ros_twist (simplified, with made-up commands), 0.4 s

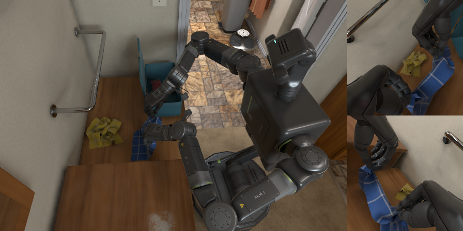R 483 -217 161, 18 6 -98, 94 29 19, 0, tips 15 42 125, 27 50 125, 5 50 126, -12 47 122, -27 49 109. L 501 -83 167, 15 -10 -98, -79 59 -18, 0, tips 16 -44 122, 20 -56 126, 4 -54 125, -13 -49 122, -27 -51 109. Base. Camera 551 433 1021, -15 -58 -80, -98 21 3

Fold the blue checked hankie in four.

right_twist: {linear: {x: -0.071, y: 0.011, z: -0.082}, angular: {x: -0.03, y: 0.08, z: 0.01}}
right_gripper: {position: 0.001}
right_thumb: {thumb_x: 0.000, thumb_y: 0.000, thumb_z: 0.000}
right_index: {index_x: 0.000, index_y: 0.000, index_z: 0.000}
right_middle: {middle_x: 0.000, middle_y: 0.000, middle_z: 0.000}
right_ring: {ring_x: 0.000, ring_y: 0.000, ring_z: 0.000}
right_little: {little_x: 0.000, little_y: 0.000, little_z: 0.000}
left_twist: {linear: {x: -0.076, y: 0.013, z: -0.084}, angular: {x: 0.04, y: 0.07, z: 0.00}}
left_gripper: {position: 0.000}
left_thumb: {thumb_x: 0.000, thumb_y: 0.000, thumb_z: 0.000}
left_index: {index_x: 0.000, index_y: 0.000, index_z: 0.000}
left_middle: {middle_x: 0.000, middle_y: 0.000, middle_z: 0.000}
left_ring: {ring_x: 0.000, ring_y: 0.000, ring_z: 0.000}
left_little: {little_x: 0.000, little_y: 0.000, little_z: 0.000}
cmd_vel: {linear: {x: 0.000, y: 0.000}, angular: {z: 0.000}}
